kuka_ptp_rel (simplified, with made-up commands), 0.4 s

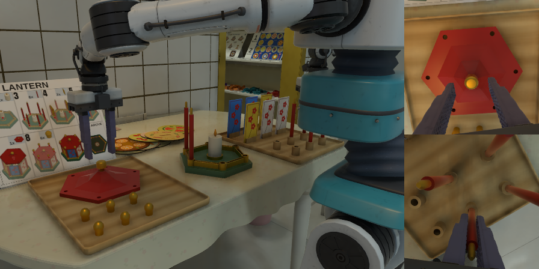R joints 89 84 -111 132 -105 74 -85, 300 -339 104, 0 0 -100, -71 -71 1, 13. L joints 78 45 -88 66 85 -81 22, 561 353 102, 0 0 -100, 0 -100 0, 56. Torso joints 393. Base. Camera -203 745 391, 67 -69 -28, -71 -70 1

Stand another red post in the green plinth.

R: PTP_REL {A1 1.62, A2 0.94, A3 1.89, A4 1.05, A5 2.37, A6 2.64, A7 -0.55}
R: GRIP(0.0)
L: PTP_REL {A1 0.00, A2 0.04, A3 0.00, A4 0.06, A5 0.00, A6 0.01, A7 0.02}
